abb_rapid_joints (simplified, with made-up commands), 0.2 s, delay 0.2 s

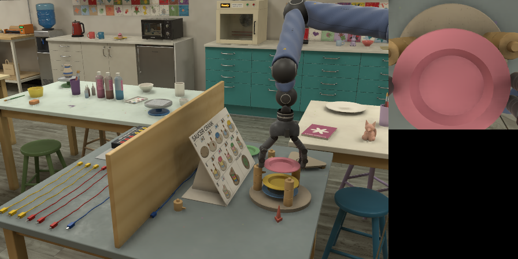R joints 98 26 -117 125 -66 -8 -17, 552 -66 148, 0 0 -100, -92 -39 0, 133, tips 0 -80 176, 15 75 178, -15 75 178. Torso joints 784. Base. Camera 311 1338 786, 37 -86 -34, -92 -39 -2
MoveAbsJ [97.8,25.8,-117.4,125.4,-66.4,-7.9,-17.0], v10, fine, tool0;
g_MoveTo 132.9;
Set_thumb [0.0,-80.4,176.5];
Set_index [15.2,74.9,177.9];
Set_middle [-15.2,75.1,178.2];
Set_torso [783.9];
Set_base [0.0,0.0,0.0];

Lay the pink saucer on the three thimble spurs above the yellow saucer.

MoveAbsJ [95.5,25.4,-118.4,123.9,-65.6,-10.1,-18.1], v80, fine, tool0;
g_MoveTo 118.0;
Set_thumb [0.0,-69.3,178.5];
Set_index [15.2,65.8,179.3];
Set_middle [-15.2,66.1,179.6];
